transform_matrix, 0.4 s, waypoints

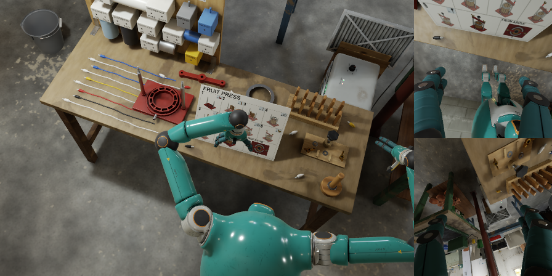R 474 -492 330, 53 -6 -85, 45 87 22, 126, tips 0 -75 146, 12 74 147, -12 74 147. L 413 151 253, 0 0 -100, 0 -100 0, 126, tips 0 75 145, 12 -74 147, -12 -74 147. Base. Camera -309 169 1771, 44 6 -90, 18 -98 3
right matrix: -0.719 0.452 0.529 0.474 0.497 0.866 -0.064 -0.492 -0.487 0.216 -0.846 0.330; gripper: 0.126; thumb: 0.000 -0.075 0.146; index: 0.012 0.074 0.147; middle: -0.012 0.074 0.147
left matrix: 1.000 -0.001 -0.004 0.413 -0.001 -1.000 -0.002 0.151 -0.004 0.002 -1.000 0.253; gripper: 0.126; thumb: 0.000 0.075 0.145; index: 0.012 -0.074 0.147; middle: -0.012 -0.074 0.147
base: 0.000 0.000 0.000

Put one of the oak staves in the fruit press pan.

right matrix: -0.772 0.312 0.554 0.536 0.337 0.940 -0.061 -0.469 -0.539 0.140 -0.830 0.269
left matrix: 1.000 -0.001 -0.004 0.413 -0.001 -1.000 -0.001 0.151 -0.004 0.001 -1.000 0.253
